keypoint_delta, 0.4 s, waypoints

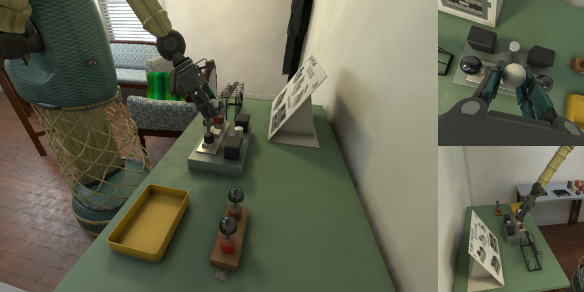R -27 287 667, 51 85 -13, -27 1 -96, 33. Camera 440, 0 54 84, 100 0 0

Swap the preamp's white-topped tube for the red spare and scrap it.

R479448464471513485482517552
